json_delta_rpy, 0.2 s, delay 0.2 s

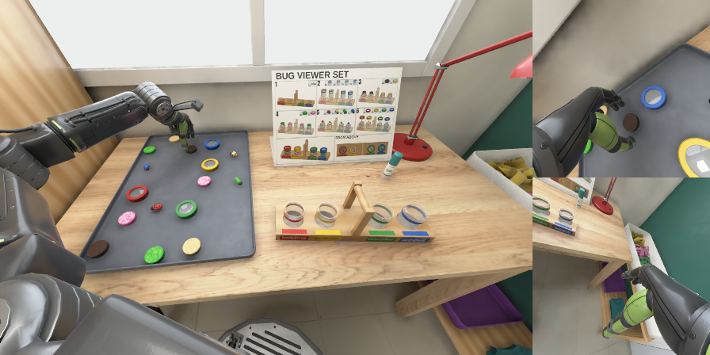R 194 -466 919, 0 0 -100, 99 -14 0, 96, tips 15 -12 123, 21 106 124, 4 106 125, -13 107 122, -28 104 102. L 554 494 792, 0 0 -100, -90 -44 -1, 63, tips 15 -8 124, 24 -86 125, 6 -86 126, -10 -40 66, -21 -39 60. Base. Head 20 45. Camera 96 28 1192, 67 24 -71, 34 -94 0

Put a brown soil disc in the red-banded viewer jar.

{"left": {"position": {"x": 2.6, "y": 3.1, "z": -17.2}, "rotation": {"roll": -0.5, "pitch": -0.2, "yaw": 0.0}, "grip": 0.55, "thumb": {"thumb_x": 0.0, "thumb_y": -8.2, "thumb_z": 0.0}, "index": {"index_x": 0.0, "index_y": 5.0, "index_z": 0.0}, "middle": {"middle_x": 0.1, "middle_y": 4.7, "middle_z": -1.0}, "little": {"little_x": -0.4, "little_y": 0.0, "little_z": -1.0}}}
